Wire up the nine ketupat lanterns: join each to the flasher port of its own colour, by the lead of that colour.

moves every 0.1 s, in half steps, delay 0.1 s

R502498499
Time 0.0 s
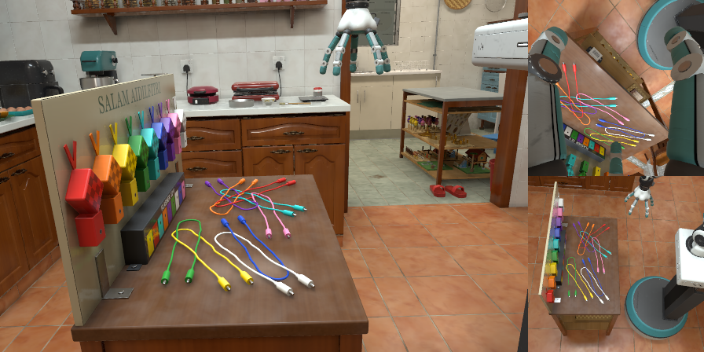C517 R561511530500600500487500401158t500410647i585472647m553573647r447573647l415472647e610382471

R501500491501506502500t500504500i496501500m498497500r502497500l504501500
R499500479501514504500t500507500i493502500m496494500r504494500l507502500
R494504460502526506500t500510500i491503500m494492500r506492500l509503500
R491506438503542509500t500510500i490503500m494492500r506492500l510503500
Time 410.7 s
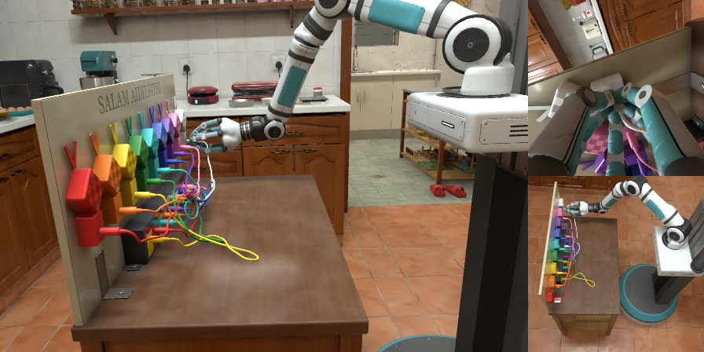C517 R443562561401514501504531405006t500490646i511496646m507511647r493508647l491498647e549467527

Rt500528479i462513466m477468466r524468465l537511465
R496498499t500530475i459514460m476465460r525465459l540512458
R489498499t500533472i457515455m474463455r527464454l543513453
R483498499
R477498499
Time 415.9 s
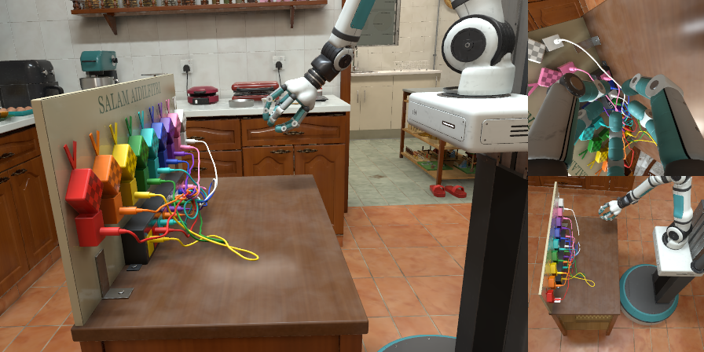C517 R505547538430571500522522405033t500475647i524492647m514519647r485520647l476492647e590417499

hold
hold
hold
hold
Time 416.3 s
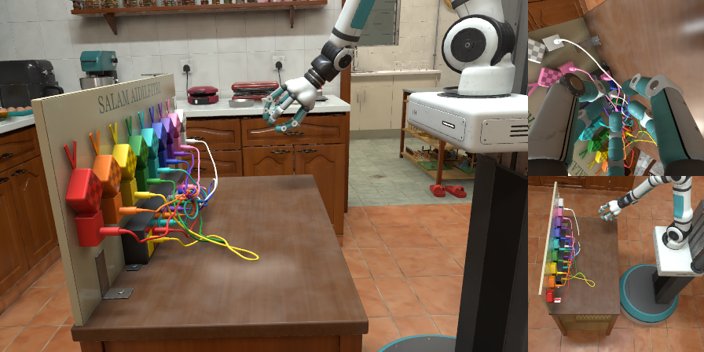C517 R505547538430571501522522405033t500475647i524492647m514519647r485520647l476492647e590417499

done
